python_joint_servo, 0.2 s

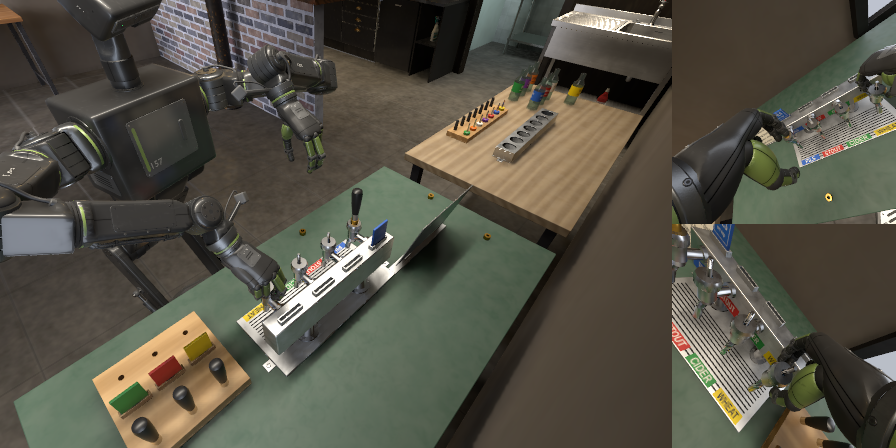R joints 113 38 -126 120 -125 55 -92, 476 -127 964, -1 0 -100, 99 14 -1, 40, tips 15 19 124, 24 74 125, 6 74 125, -10 40 66, -21 39 59. L joints 94 43 -63 127 73 -101 70, 414 123 1139, 0 -1 -100, -99 13 0, 51, tips 15 -14 124, 24 -80 126, 6 -79 125, -10 -40 66, -21 -39 60. Torso joints 441. Base. Camera 817 -446 1590, -34 64 -69, 87 49 3
right.servo_j([1.980, 0.668, -2.199, 2.089, -2.187, 0.953, -1.600])
right.gripper.move(0.040)
right.move_thumb(0.015, 0.019, 0.124)
right.move_index(0.024, 0.074, 0.125)
right.move_middle(0.006, 0.074, 0.125)
right.move_ring(-0.010, 0.040, 0.066)
right.move_little(-0.021, 0.039, 0.059)
left.servo_j([1.632, 0.753, -1.106, 2.216, 1.278, -1.766, 1.226])
left.gripper.move(0.051)
left.move_thumb(0.015, -0.014, 0.124)
left.move_index(0.024, -0.080, 0.126)
left.move_middle(0.006, -0.079, 0.125)
left.move_ring(-0.010, -0.040, 0.066)
left.move_little(-0.021, -0.039, 0.060)
torso.move(0.441)
base.move(0.000, 0.000, 0.000)

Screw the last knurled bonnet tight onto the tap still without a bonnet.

right.servo_j([2.047, 0.722, -2.297, 2.042, -2.064, 0.642, -2.024])
right.gripper.move(0.034)
right.move_thumb(0.015, 0.023, 0.124)
right.move_index(0.024, 0.074, 0.126)
right.move_middle(0.006, 0.069, 0.125)
right.move_little(-0.022, 0.039, 0.059)
left.servo_j([1.635, 0.752, -1.105, 2.215, 1.280, -1.768, 1.225])
left.gripper.move(0.050)
left.move_middle(0.006, -0.080, 0.125)
torso.move(0.440)
